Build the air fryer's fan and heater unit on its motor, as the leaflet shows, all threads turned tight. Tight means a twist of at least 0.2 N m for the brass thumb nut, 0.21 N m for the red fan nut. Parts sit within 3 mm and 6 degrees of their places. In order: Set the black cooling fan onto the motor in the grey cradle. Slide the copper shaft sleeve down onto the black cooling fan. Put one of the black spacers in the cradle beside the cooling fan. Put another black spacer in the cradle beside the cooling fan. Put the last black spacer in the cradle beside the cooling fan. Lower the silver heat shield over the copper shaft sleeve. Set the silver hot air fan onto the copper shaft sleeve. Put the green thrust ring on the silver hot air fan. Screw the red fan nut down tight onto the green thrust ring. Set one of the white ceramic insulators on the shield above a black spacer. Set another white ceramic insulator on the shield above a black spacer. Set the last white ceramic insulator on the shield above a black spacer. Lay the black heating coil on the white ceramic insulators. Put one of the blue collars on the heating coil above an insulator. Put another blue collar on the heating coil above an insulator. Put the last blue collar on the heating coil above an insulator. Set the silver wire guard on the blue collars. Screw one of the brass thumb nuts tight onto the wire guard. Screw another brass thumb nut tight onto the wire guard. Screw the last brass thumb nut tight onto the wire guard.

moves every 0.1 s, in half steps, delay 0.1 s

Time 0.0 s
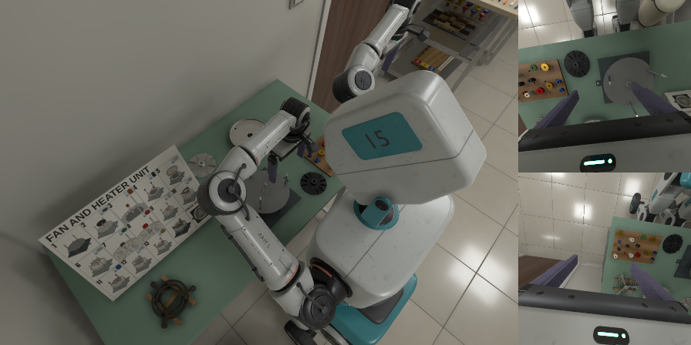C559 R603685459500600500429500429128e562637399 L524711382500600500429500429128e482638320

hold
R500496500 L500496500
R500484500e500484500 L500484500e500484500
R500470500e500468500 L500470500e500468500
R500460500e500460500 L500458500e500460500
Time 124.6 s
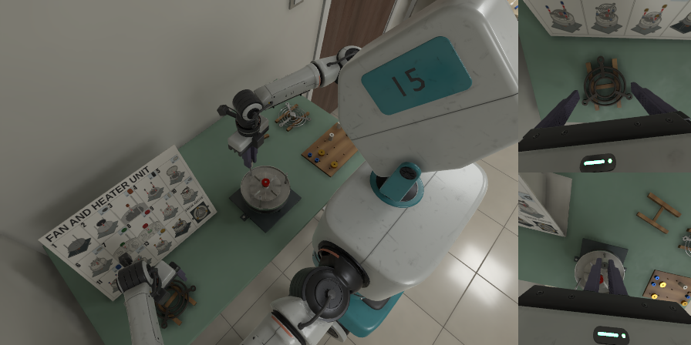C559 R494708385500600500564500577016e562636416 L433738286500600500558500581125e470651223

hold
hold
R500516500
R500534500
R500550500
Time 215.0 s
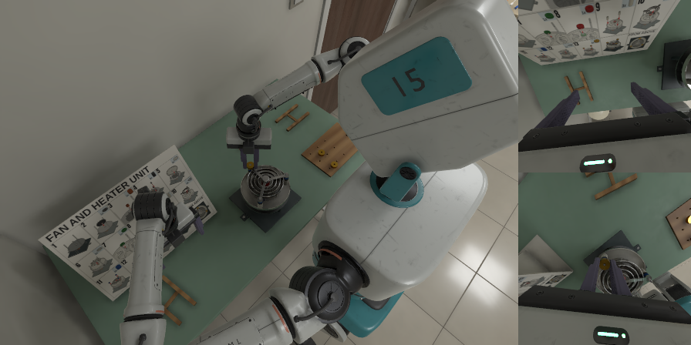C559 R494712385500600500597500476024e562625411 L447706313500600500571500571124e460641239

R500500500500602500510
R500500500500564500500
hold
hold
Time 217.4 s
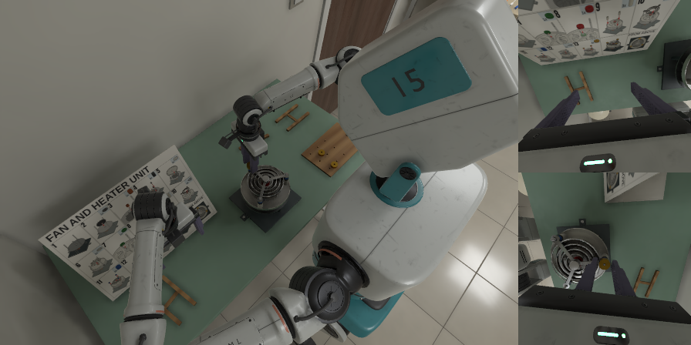C559 R494712385500600500436500577034e562636415 L447706313500600500571500571124e460641239

R500500500500390500500
R500500498500390500500
R500500500500392500500
R500500500500392500500
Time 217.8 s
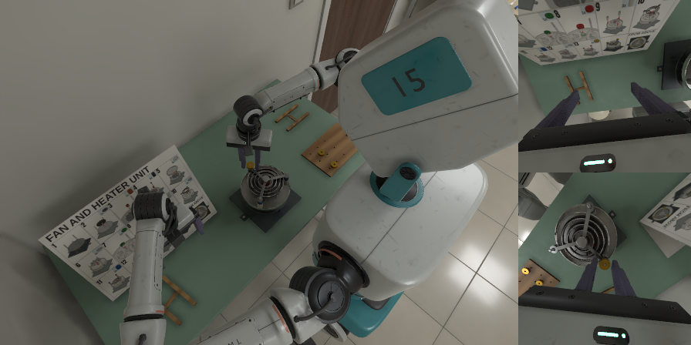C559 R494713385500600500400500503034e562638416 L447706313500600500571500571124e460641239

R500500500500390500500
R500500500500390500500
R500500500500390500500
R500500502500390500500e500500500
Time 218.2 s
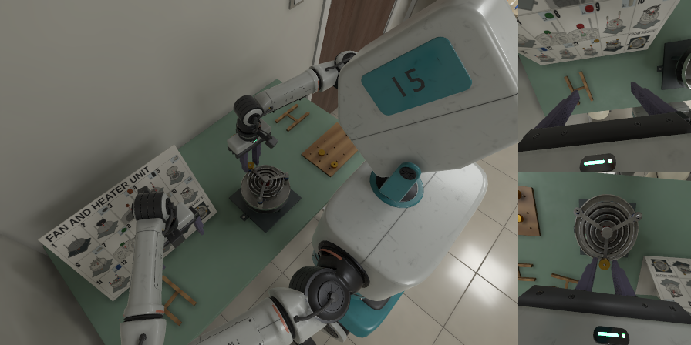C559 R494712385500600500431500428034e562640416 L447706313500600500571500571124e460641239

R500500502500398500466
R500500500502438500500
R500502500502480500500
R500500500500496500500
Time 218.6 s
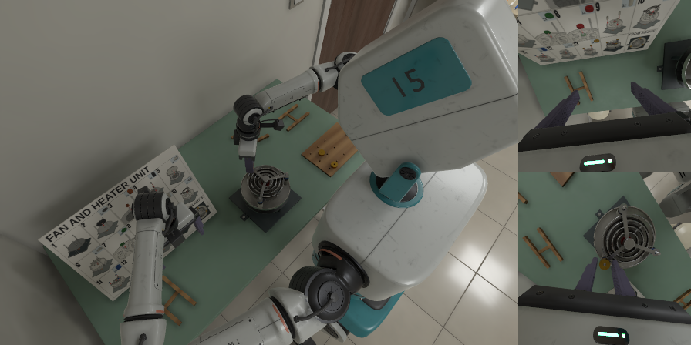C559 R494713385500600500494500400026e562641416 L447706313500600500571500571124e460641239

R500500500
hold
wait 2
R500500500500548500500
R500500500500596500500
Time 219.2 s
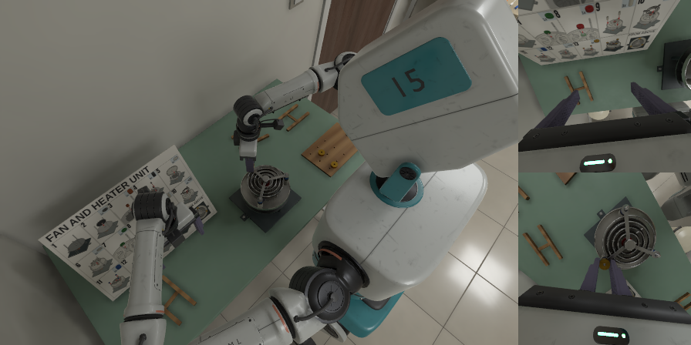C559 R494713385500600500489500401024e562641416 L447706313500600500571500571124e460641239

R500500500500608500500
R500500500500608500500
R500500500500610500500
R500500500500610500500
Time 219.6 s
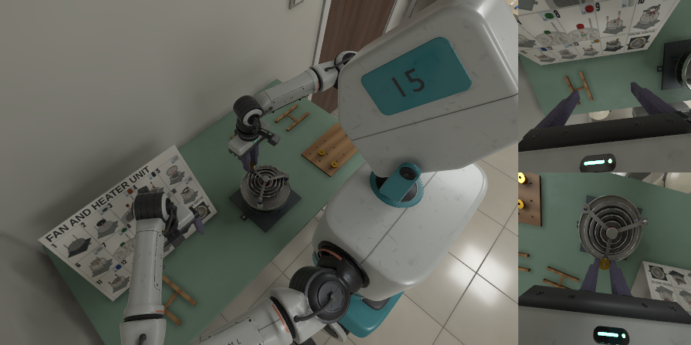C559 R494713385500600500419500441024e562640416 L447706313500600500571500571124e460641239

R500500500500610500500
R500500500500610500500e502482498
R500500500500610500500
R500500500500610500500
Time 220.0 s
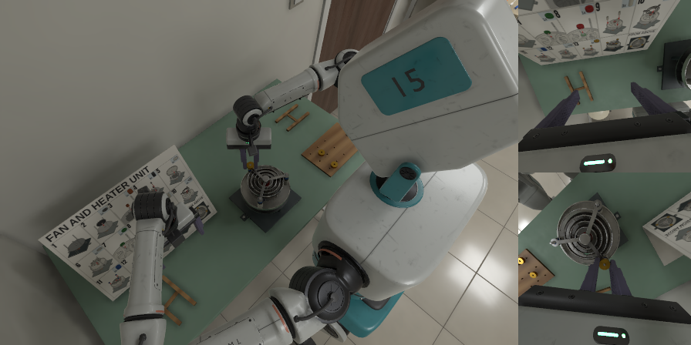C559 R494713385500600500401500511024e562638416 L447706313500600500571500571124e460641239

R500500500500610500500
R500500500500610500500
R500500500500610500500
R500500500500610500500
